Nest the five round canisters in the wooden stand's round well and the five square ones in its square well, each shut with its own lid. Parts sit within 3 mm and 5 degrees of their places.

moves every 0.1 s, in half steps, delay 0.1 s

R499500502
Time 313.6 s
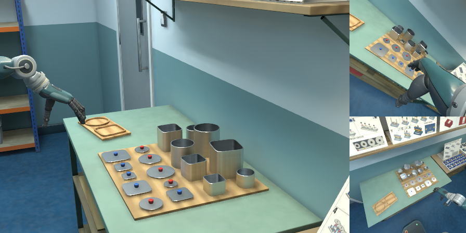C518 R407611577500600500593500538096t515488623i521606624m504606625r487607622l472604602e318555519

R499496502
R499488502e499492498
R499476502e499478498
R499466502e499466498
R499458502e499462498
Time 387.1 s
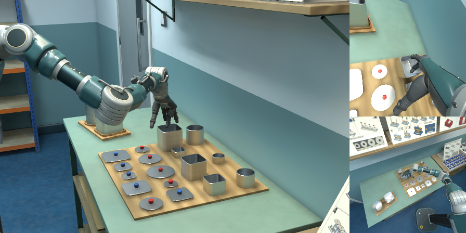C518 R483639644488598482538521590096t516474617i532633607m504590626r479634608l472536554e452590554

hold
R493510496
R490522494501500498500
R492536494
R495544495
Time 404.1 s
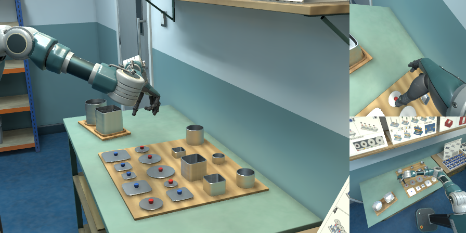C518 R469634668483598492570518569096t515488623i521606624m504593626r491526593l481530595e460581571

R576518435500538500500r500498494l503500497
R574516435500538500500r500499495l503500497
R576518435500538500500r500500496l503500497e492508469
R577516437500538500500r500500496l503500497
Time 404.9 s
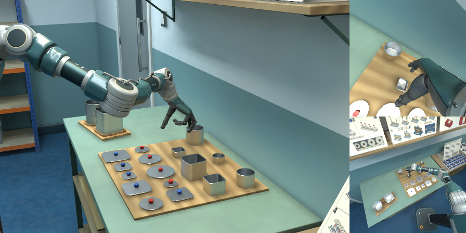C518 R503642641480598504596519521096t515488623i521606624m504593626r492524580l482527586e456585556

R581522431500532500500r499501496l502500497e501498502
R580524434500528500500r499501496l502500497e504496507
R567526446500522500500r500501496l503500497e504498514
R542526462500514500500r500501497l503500497
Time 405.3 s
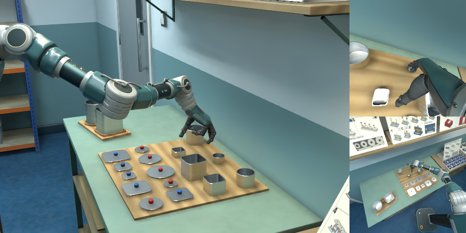C518 R521647627481598510598520498096t515488623i521606624m504593626r492525575l482527583e455586556

R522520480499508498500r500502497l503500497
R506510492r499502497l502501497
Rr499502497l502501497
Rr499502497l502501497
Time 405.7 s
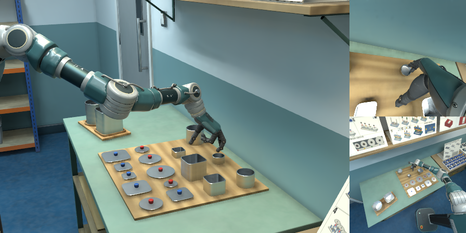C518 R528651622482598511598520490096t515488623i521606624m504593626r492527571l482526579e455586557

Rr500502497l502500496
R498500499r500502497
Rr500502497l502501496
R496502501
R492510502499498504500r499501498
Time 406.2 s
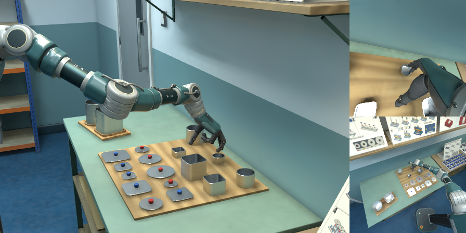C518 R528652622482598511598519490096t515488623i521606624m504593626r492530566l482527574e455587557

R491522504497496505500r499502498l502501497
R491534504499496502500
R492534502501498502500r500502498l501501497
R498526499r500502498l501501497
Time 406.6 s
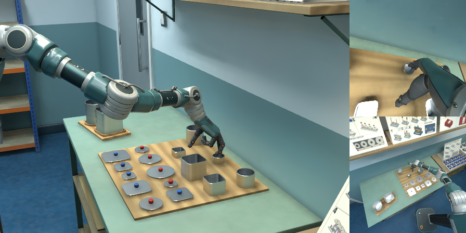C518 R527656622479597509597521492096t515488623i521606624m504593626r491533563l483528571e455588560

R501514498500500500500
Rr499502498l501501497
R499498496
Rr499502499l501501497
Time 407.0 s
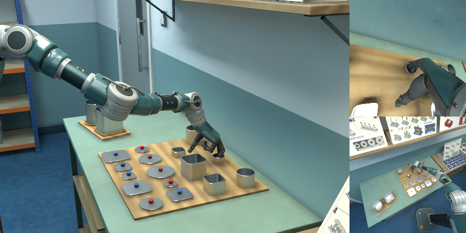C518 R527661622478597509597522492096t515488623i521606624m504593626r491535561l482529568e455589562

R498498499r500502499
Rr500502499l501501497
hold
Rm500491500l501501498
Rm499494501l501501498
Rm499491499
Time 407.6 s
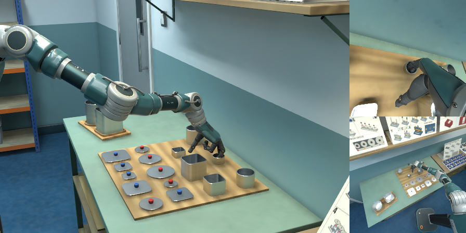C518 R528661622479597509597522492096t515488623i521606624m504592626r491538559l482530564e455589562

Rm499491499l500501498
Rm500491499l500501498
Rm500491498
Rm500491498l501501498
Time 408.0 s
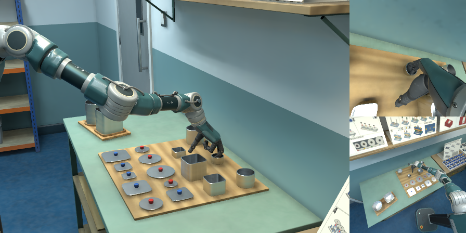C518 R528661622479597509597522492090t515488623i521605625m503582625r491538559l481531562e455589562

Rm500491498l501501498
Rm500491498l501501498
Rm500491498l500501498
Rm500492498l500502498
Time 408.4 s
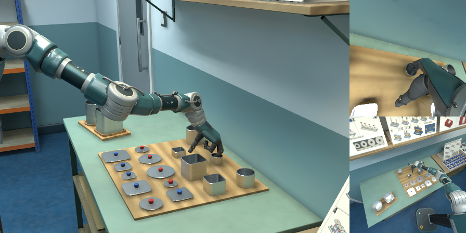C518 R528660622479597509597522492087t515488623i520602625m503578624r491538559l481532560e455589562

hold
Ri502505498m500494498l500502499
Rl500502498
Ri502506498m500495499
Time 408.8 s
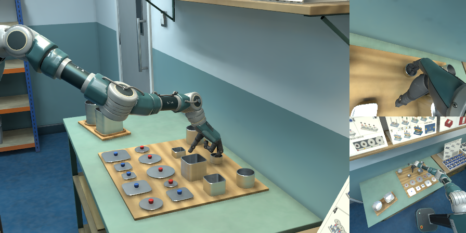C518 R528661622479597509597522492085t515488623i520601626m503576624r491538559l480534558e455589562

R495498497
Rl500502498
hold
hold
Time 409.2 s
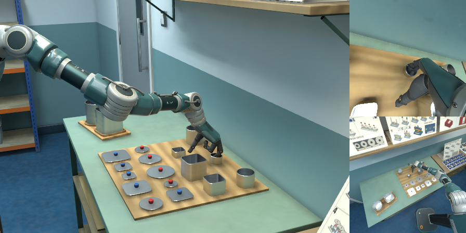C518 R527661622479597509597522492086t515488623i520601625m504577624r491538559l479536556e454589561

R498488499
R498478499
R498474499
R496478499
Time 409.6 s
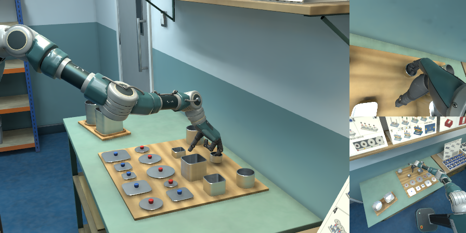C518 R527659622479597509597522492086t515488623i520601625m504577624r491538559l479538555e455589561

R496484499
R498492499
hold
hold
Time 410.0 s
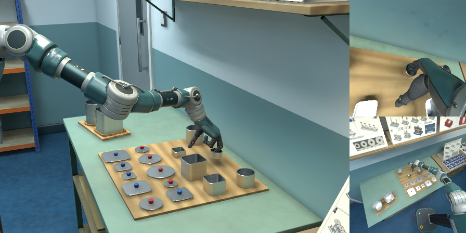C518 R527656622479597509597522492086t515488623i520601625m504577624r491538559l479538555e455588560

hold
R500488492
R504478484500502500500
R512472466500504500500
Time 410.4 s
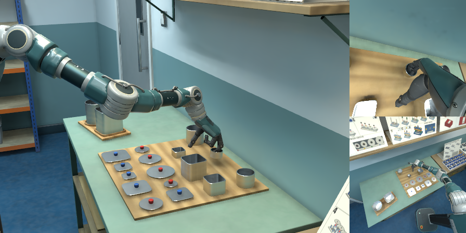C518 R528654621479597509597522492086t515488623i520601625m504577624r491538559l479538555e455587559

R519472447500504500500
R529476428500506500500
R534478417500510500500m499495499e502482475
R537478412499512498500e504482476
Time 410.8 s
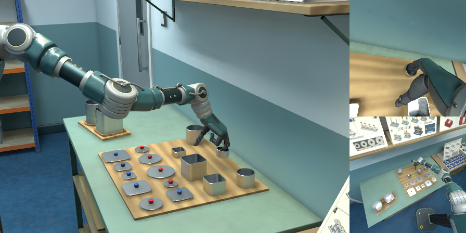C518 R534649609479597510597522488086t515488623i520601625m504577624r491538559l479538555e455585554

R539480409498512499500
R539484409498510501500
R538486414500510500500
R532490424499508498500
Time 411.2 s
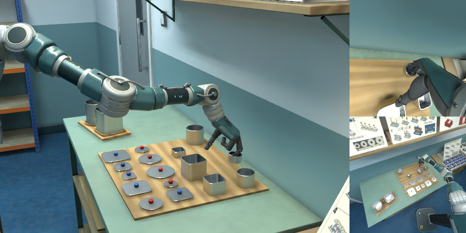C518 R543645590480597512595522480086t515488623i520601625m503577624r491538559l479538555e455582548

R525498436498506499500
R516504459
R509508477500502500500
R501506489
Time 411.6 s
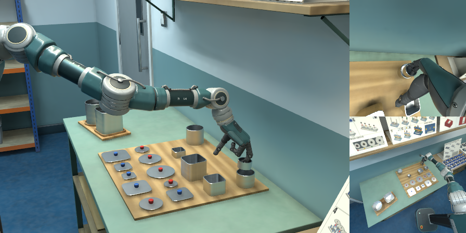C518 R548645578480597512595522476086t515488623i520601625m503577624r491538559l479538555e456580548

R497502497m500495499
hold
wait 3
R494498502
R495498503
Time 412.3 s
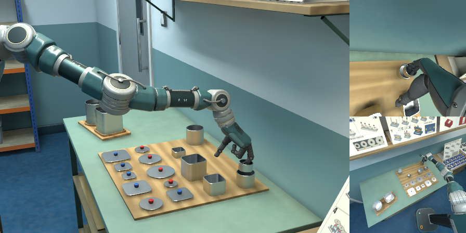C518 R549646577480597512595522476086t515488623i520601625m503577624r491538559l479538555e456580549

hold
hold
hold
R496508501498502499500
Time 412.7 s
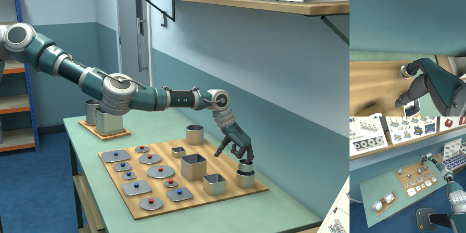C518 R549646577480597512595522476086t515488623i520601625m503577624r491538559l479538555e456580549

R494520502
R494532502
R494542500
R494544500
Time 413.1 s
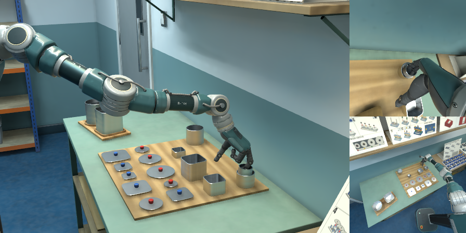C518 R549652577481597511594521475086t515488623i520601625m503577624r491538559l479538555e456582551

R494538502
R492526502
R492516502
R492508500
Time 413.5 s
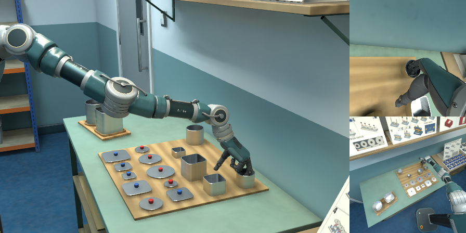C518 R548660577481597511594521475086t515488623i520601625m503577624r491538559l479538555e456584555

hold
Ri501506498
R494500500
hold
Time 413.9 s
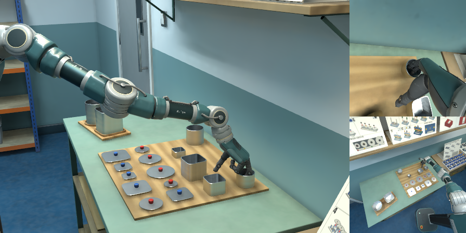C518 R548660577481598511594521475086t515488623i520601625m503577624r491538559l479538555e456585556

hold
hold
R496500501
R495500503
hold
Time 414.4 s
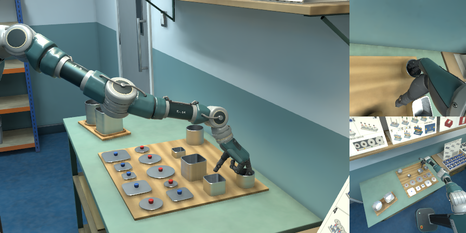C518 R549660578482598511595521475086t515488623i519601625m503577624r491538559l479538555e456585556

R494498502i502506499
R494498500
hold
hold
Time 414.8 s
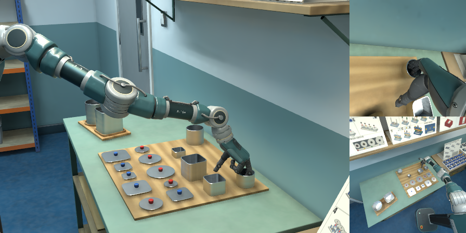C518 R548661578481598511594521475086t515488623i519601625m503577624r491538559l479538555e456585556

Ri502504499m500506500
Rm500507500
Rm500507500
Rm500508500
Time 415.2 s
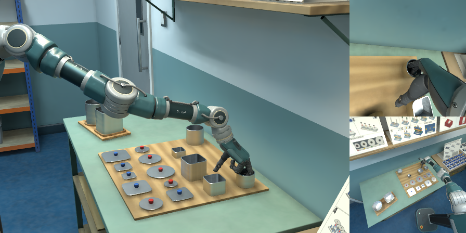C518 R548661578481598511594521475090t515488623i521604625m503583624r491538559l479538555e456585556

Rm500509501
Ri500501500m500509500
Rm499507500
Rm499503499
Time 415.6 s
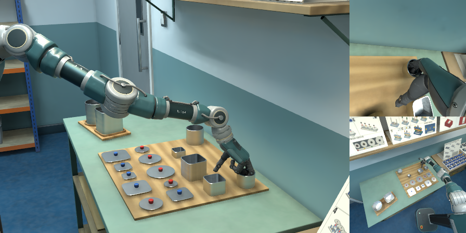C518 R548661578481598511594521475095t515488623i521605624m503592625r491538559l479538555e456585556

Rm499497499
Rm499493499
hold
hold
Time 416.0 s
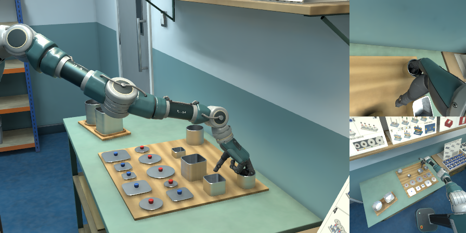C518 R548661578481598511594521475093t515488623i521604625m502589623r491538559l479538555e456585556

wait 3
R494496500
hold
hold
R492480500
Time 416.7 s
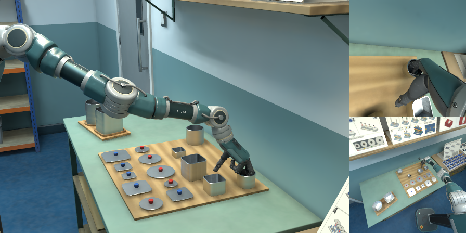C518 R548660578481598511594521475093t515488623i521604625m502587623r491538559l479538555e456585556

R490458501
R492438500
R492428502e505472472
R485438512500494500500e501476473
